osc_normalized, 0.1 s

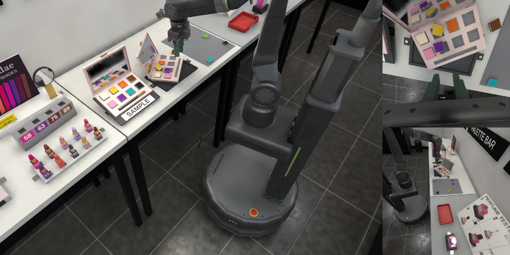R 451 23 989, 1 1 -100, 5 -100 -1, 25. Camera -49 921 1708, 28 -58 -77, -89 -45 1

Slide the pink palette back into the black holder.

[0.096, -0.087, -0.061, 0.000, 0.000, 0.071, 0.54]
